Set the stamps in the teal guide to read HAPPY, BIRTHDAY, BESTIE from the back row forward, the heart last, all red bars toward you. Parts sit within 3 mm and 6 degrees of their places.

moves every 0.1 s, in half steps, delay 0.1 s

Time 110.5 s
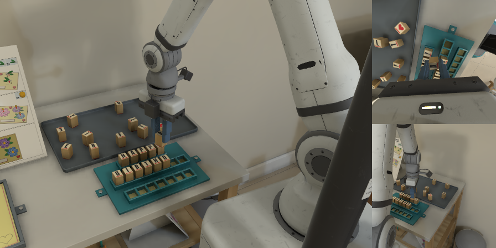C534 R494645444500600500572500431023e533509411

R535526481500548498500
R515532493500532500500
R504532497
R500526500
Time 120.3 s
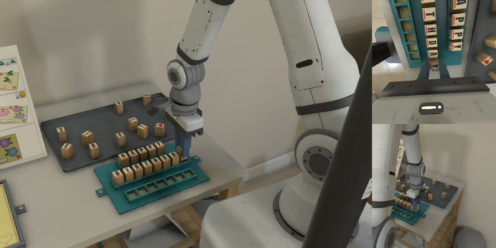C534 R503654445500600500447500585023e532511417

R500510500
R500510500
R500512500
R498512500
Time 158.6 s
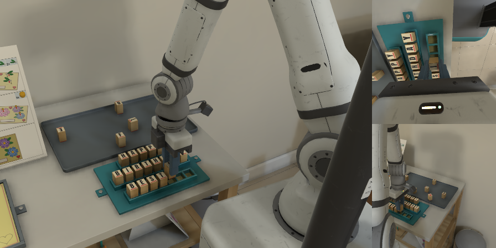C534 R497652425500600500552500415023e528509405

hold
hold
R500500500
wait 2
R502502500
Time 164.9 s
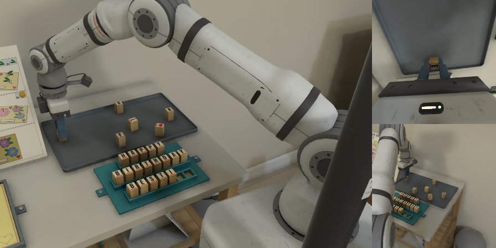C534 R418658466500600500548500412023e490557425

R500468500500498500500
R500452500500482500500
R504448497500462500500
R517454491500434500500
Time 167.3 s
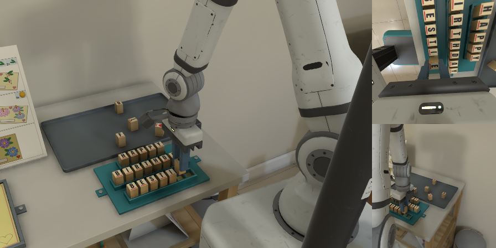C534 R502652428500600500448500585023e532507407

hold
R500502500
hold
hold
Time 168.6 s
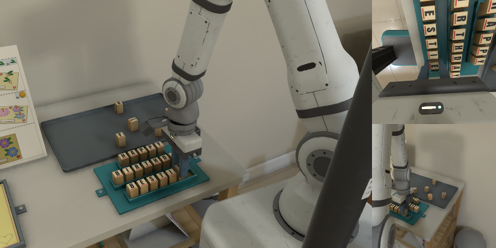C534 R502656428500600500448500585023e529510409

R500508500500500502511
hold
R500502500500500500500
hold
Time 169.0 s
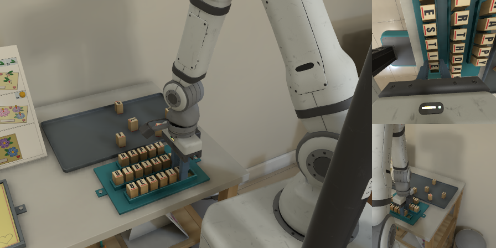C534 R502657428500600500448500585034e527511410

R500500500
hold
hold
hold
R500482500
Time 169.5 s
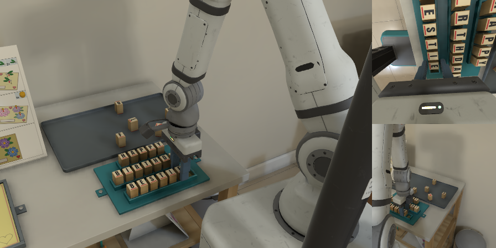C534 R502657428500600500448500585034e527511410

R500466502500504500500
R498462509500518500500
R494470520500538500500
R485478539500566500500
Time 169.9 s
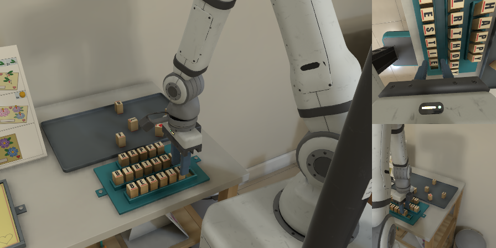C534 R502652429500600500452500588034e532508407

R483484558500590500500
R479490571500602500500
R476494578500604498500
R474496580500606498500
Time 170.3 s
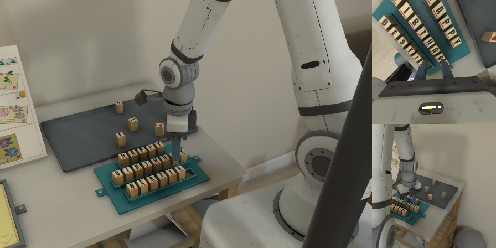C534 R498648441499600500516500599034e533509412

R475498582502606500500
R475500582502606500500
R474502580502606500500
R474506580500606500500
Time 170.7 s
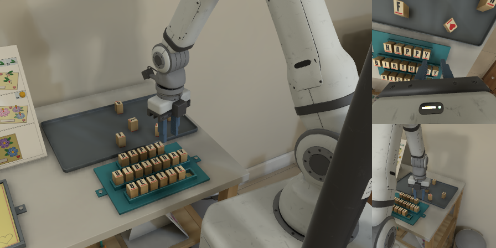C534 R493648458500600500579500561034e530514421

R476508578502602500500
R478512569502588500500
R480514557502568500500
R489512537500538500500
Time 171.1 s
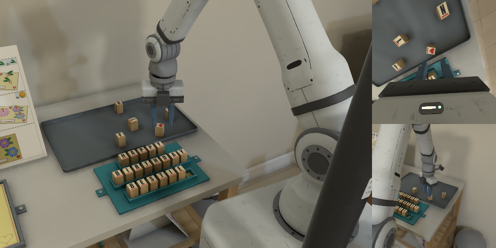C534 R488650473500600500600500499034e527521429

R495510519500514500500
hold
R498504500
hold
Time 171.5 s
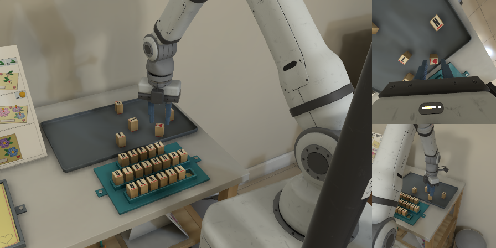C534 R487652477500600500599500488034e526522431

R500500500
hold
hold
R502508500500502500500
R502518500
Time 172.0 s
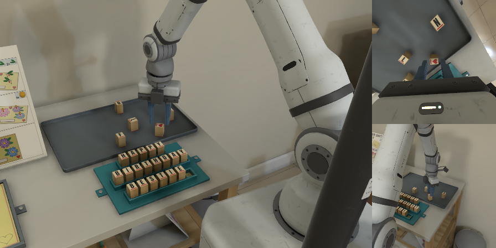C534 R487652477500600500599500488034e526523431

R502526500
R500526500
R500520498
R500512500
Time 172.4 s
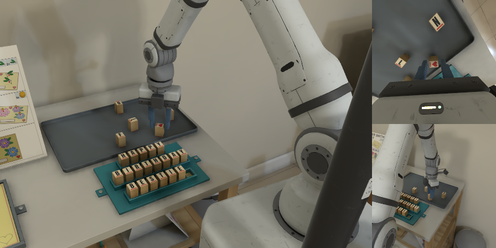C534 R487657477500600500599500487034e524525433

hold
hold
R500500500500500500480
hold
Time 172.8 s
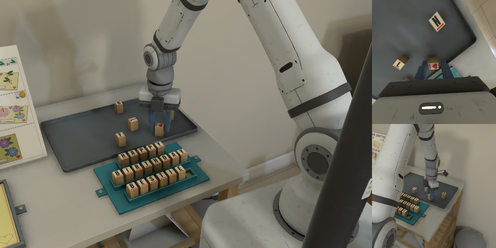C534 R487658477500600500599500487034e524526434

hold
hold
hold
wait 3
R500484498
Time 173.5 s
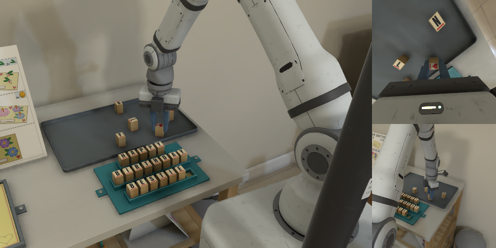C534 R487658477500600500599500487023e524526434

R500468498500498500500
R500452500500484502500
R502448498500466500500
R506452489500440500500
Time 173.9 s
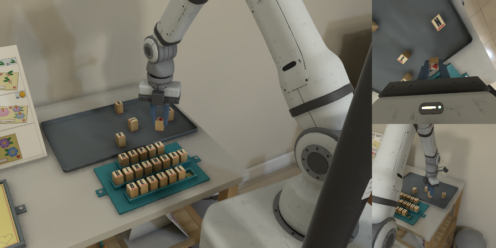C534 R487651477500600500600500495023e526523431

R511462473500420500500
R523472449500408500500
R533480427498406500500
R541486413498406500500
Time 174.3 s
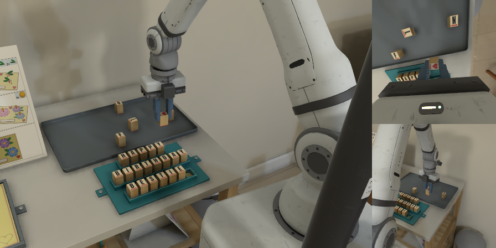C534 R491644467500600500583500556023e532514422

R542492409498406500500
R543498406500404500500
R543502404500404500500
R543504406500406500500
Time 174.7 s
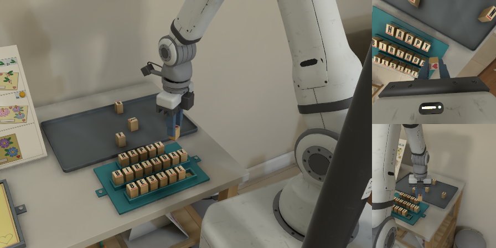C534 R500643448500600501530500595023e537507412

R542508411498406500500
R535512426498408500500
R524516445498412500500
R513526471500432498500
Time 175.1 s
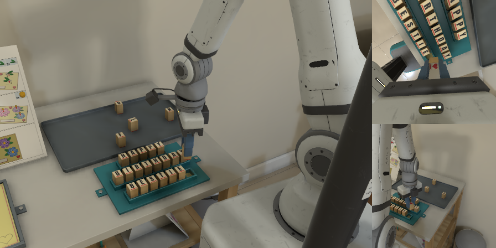C534 R507645433499600500466500594023e540504405

R506532489500456498500
R502532498500480500500
R500524500
R500514500
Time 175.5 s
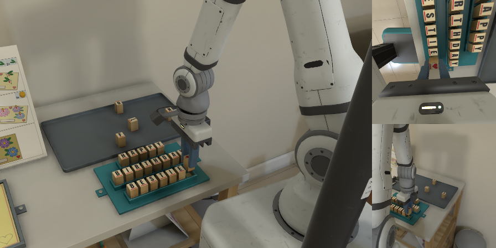C534 R508651431500600500448500585023e535507409

R500506500
R500502500
hold
hold
R500502500
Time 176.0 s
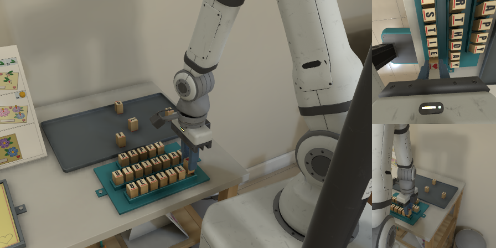C534 R508652431500600500448500586023e534507409

R500506502500498500500
R500510502
R500512500
R500512500
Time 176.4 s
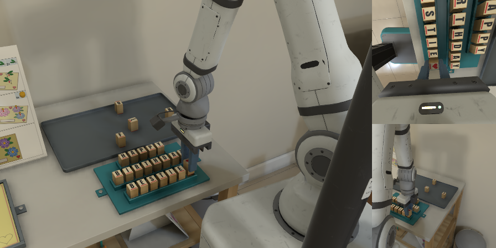C534 R508654432500600500448500585023e533508411

R500512500
R500512500
R500510500
R500508500500500500511
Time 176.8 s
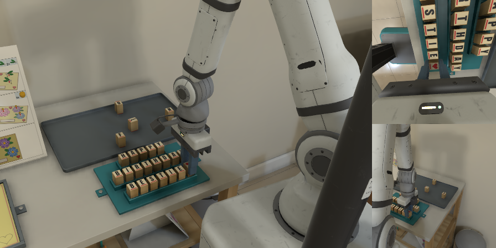C534 R508657431500600500448500585023e531510412

hold
hold
hold
hold
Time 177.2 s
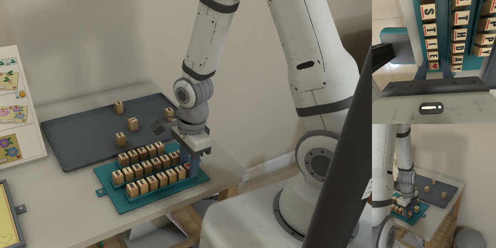C534 R508657432500600500448500585034e530510413

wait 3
R500478500
R500454500
R500424500
R500404500500500500540
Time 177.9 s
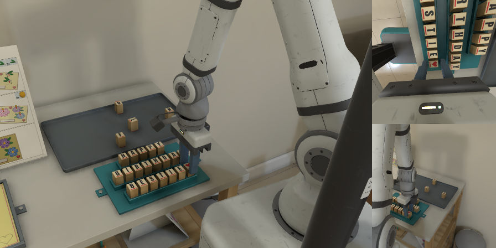C534 R508653432500600500448500585034e534508410

R498390500500500500540
R500388500500500500540
R500402500500500500540
R500422500498500500540
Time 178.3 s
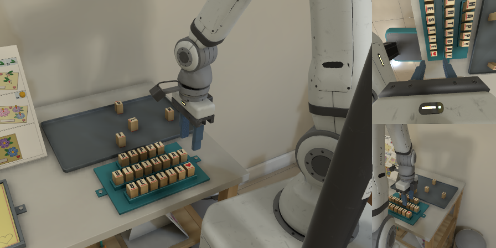C534 R508629432500600500448499585054e554498392

R500450500498500498540
R500472500500500498540
R498488500500500500534
hold
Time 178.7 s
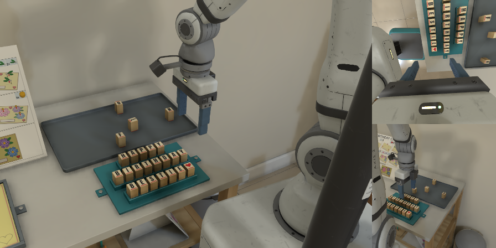C534 R508620431500600500448500585090e559497388

hold
hold
hold
hold
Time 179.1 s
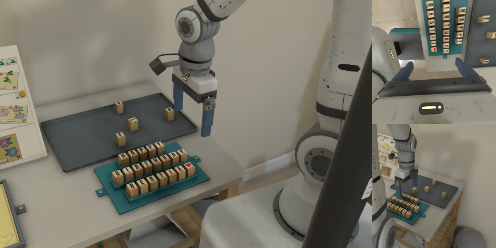C534 R508620432499600500448500585110e559497388

hold
hold
hold
hold
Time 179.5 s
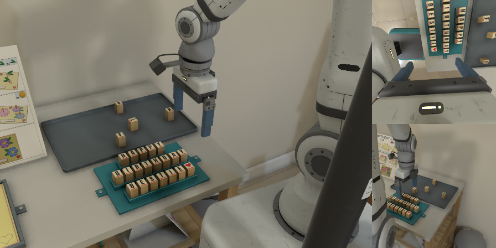C534 R508620432499600500448500585110e559497388

hold
hold
hold
hold
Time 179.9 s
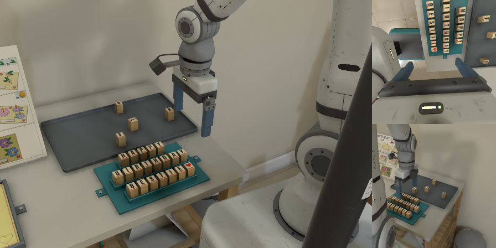C534 R508620432500600500448500585110e559497388

done
